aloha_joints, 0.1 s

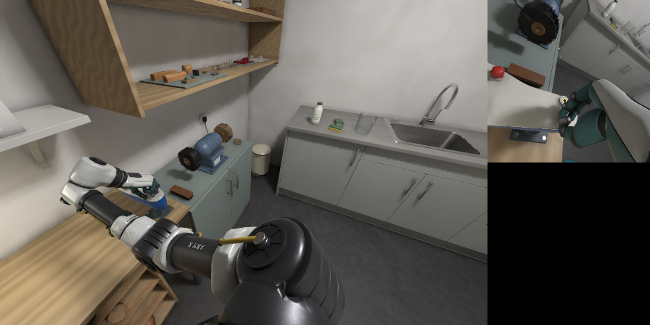R joints 52 4 54 -37 -113 95, 559 -373 1025, 0 -2 -100, -35 -94 2, 9, tips 15 33 124, 24 56 125, 6 59 125, -10 43 56, -22 42 51. Torso joints 417. Base. Camera 32 -85 1535, 31 -74 -60, -92 -39 1
[0.914, 0.065, 0.935, -0.652, -1.972, 1.653, 0.09, 0.015, 0.033, 0.124, 0.024, 0.056, 0.125, 0.006, 0.059, 0.125, -0.010, 0.043, 0.056, -0.022, 0.042, 0.051, 0.417, 0.000, 0.000, 0.000]

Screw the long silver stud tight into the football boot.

[0.912, 0.066, 0.942, -0.643, -1.980, 1.646, 0.00, 0.015, 0.043, 0.121, 0.023, 0.050, 0.123, 0.006, 0.053, 0.123, -0.010, 0.042, 0.056, -0.021, 0.041, 0.051, 0.417, 0.000, 0.000, 0.000]
